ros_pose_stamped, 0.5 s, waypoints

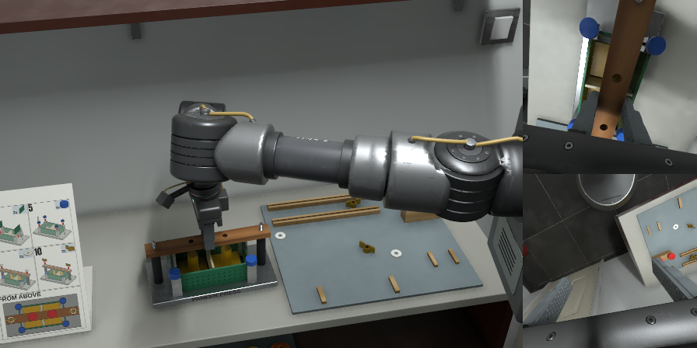R 382 -62 451, 0 0 -100, 0 100 0, 110. L 366 662 114, 0 0 -100, 97 26 0, 31. Base. Camera -712 527 1066, 81 2 -59, 1 -100 -1
right_pose: {position: {x: 0.3815, y: -0.0619, z: 0.4506}, orientation: {x: 0.000, y: -1.000, z: 0.000, w: 0.000}}
right_gripper: {position: 0.1100}
left_pose: {position: {x: 0.3665, y: 0.6618, z: 0.1143}, orientation: {x: -0.610, y: -0.793, z: -0.002, w: 0.001}}
left_gripper: {position: 0.0310}
base: {forward: 0.0000, left: 0.0000, turn_left: 0.000}

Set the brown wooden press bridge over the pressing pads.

right_pose: {position: {x: 0.3813, y: -0.0619, z: 0.4505}, orientation: {x: 0.000, y: -1.000, z: 0.000, w: 0.001}}
left_pose: {position: {x: 0.3664, y: 0.6621, z: 0.1128}, orientation: {x: -0.609, y: -0.793, z: -0.002, w: 0.000}}
left_gripper: {position: 0.0440}
